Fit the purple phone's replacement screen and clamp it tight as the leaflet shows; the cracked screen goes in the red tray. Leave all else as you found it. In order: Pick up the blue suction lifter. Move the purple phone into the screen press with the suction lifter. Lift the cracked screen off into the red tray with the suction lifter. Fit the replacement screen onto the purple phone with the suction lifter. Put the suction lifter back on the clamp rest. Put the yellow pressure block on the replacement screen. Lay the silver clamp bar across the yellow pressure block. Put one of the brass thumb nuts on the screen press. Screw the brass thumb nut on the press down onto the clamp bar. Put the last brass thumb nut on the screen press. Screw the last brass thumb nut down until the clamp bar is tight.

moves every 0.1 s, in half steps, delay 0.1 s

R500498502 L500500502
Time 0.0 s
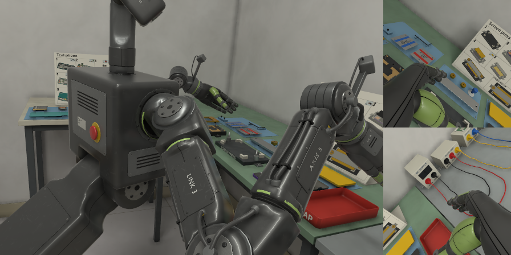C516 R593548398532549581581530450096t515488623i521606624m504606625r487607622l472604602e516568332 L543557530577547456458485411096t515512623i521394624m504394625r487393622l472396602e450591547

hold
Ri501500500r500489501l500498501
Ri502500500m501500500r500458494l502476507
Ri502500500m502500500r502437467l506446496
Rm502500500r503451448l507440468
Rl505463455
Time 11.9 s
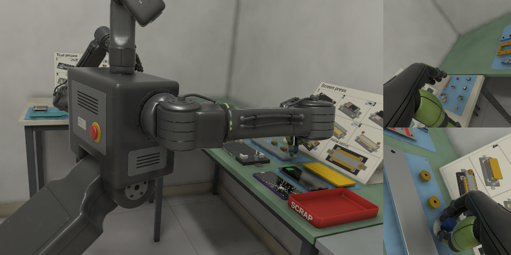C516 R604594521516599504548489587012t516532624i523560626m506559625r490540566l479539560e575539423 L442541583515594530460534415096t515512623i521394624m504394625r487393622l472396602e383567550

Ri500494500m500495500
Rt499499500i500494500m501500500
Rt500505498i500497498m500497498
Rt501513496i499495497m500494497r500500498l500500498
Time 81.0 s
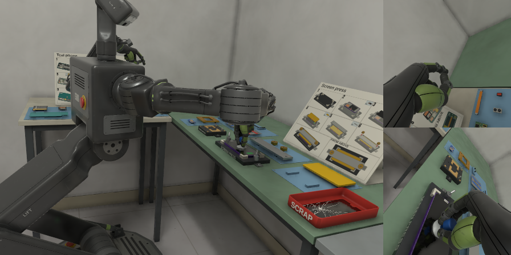C516 R555588521510599513471490595004t516535624i524554625m506555625r490543556l478542551e531533424 L432541652518594529451534420000t533422594i529390621m505460564r490463559l478462555e367566625

R504500496
R502498496
R500500498
R500502500
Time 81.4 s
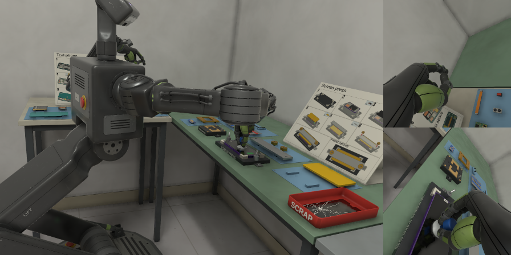C516 R555588520510599513471490595004t517535624i524554625m506555625r490543556l478542551e531533424 L432541652518594529451534420000t533422594i529390621m505460564r490463559l478462555e367566626

R500506498
hold
R498508500
R498506498
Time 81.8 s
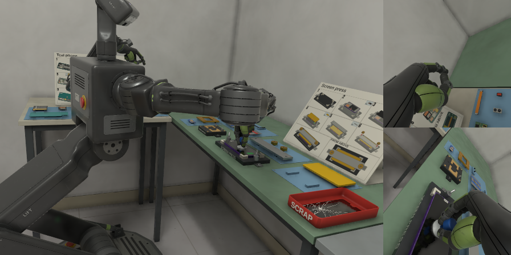C516 R555588520511598514471490595004t517535624i524554625m506555625r490543556l478542551e531534424 L432541652518594529451534420000t533422594i529390621m505460564r490463559l478462555e367565626

R496504496
hold
R496502498
R494500498
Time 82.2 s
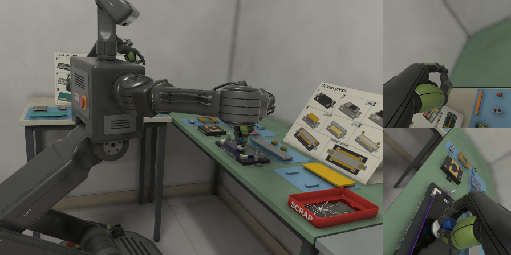C516 R555588520511598514471490595004t517535624i524554625m506555625r490543556l478542551e531534423 L432541652518594529451534420000t533422594i529390621m505460564r490463559l478462555e367566625

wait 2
R494498500
R496500500
R496504500
R498506500
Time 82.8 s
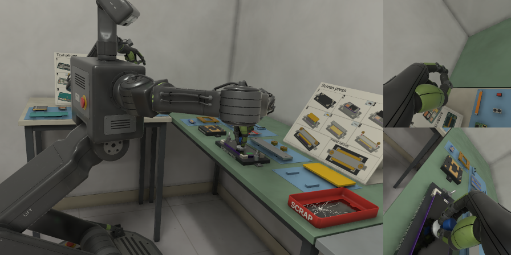C516 R555588520511598514471490595004t517535624i524554625m506555625r490543556l478542551e531534423 L432541652518594529450534420000t533422594i529390621m505460564r490463559l478462555e367566626

R498508500
hold
R496506500
R492504502
hold
